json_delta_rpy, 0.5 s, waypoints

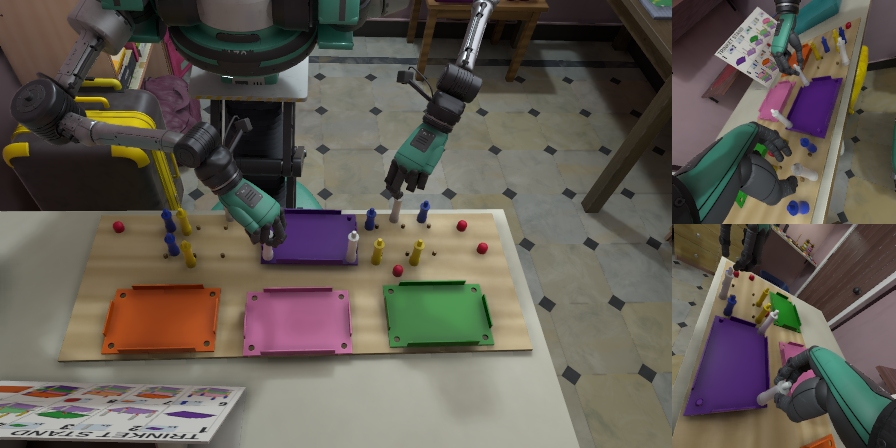R 478 73 97, 2 3 -100, 48 87 3, 7, tips 14 37 123, 25 59 125, 6 59 124, -10 43 55, -22 42 51. L 364 341 124, 0 0 -100, -77 64 0, 28, tips 15 -25 124, 24 -68 125, 6 -69 125, -10 -40 66, -21 -39 60. Camera 1029 158 862, -60 5 -80, 2 100 5

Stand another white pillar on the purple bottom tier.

{"right": {"position": {"x": -1.0, "y": -4.0, "z": -23.1}, "rotation": {"roll": 0.7, "pitch": 0.1, "yaw": 0.0}, "grip": 0.00, "thumb": {"thumb_x": 3.9, "thumb_y": 22.4, "thumb_z": -8.8}, "index": {"index_x": -3.0, "index_y": -13.0, "index_z": -4.9}, "middle": {"middle_x": -0.2, "middle_y": -8.9, "middle_z": -3.8}, "ring": {"ring_x": -0.1, "ring_y": -0.5, "ring_z": 0.4}, "little": {"little_x": 0.3, "little_y": 0.0, "little_z": -0.2}}, "left": {"position": {"x": 1.5, "y": -0.1, "z": -0.2}, "rotation": {"roll": 0.0, "pitch": 0.1, "yaw": 0.0}, "thumb": {"thumb_x": 0.0, "thumb_y": -0.7, "thumb_z": 0.0}, "middle": {"middle_x": 0.0, "middle_y": 0.1, "middle_z": 0.0}, "ring": {"ring_x": 0.0, "ring_y": -0.1, "ring_z": -0.6}, "little": {"little_x": 0.2, "little_y": 0.0, "little_z": 0.1}}}
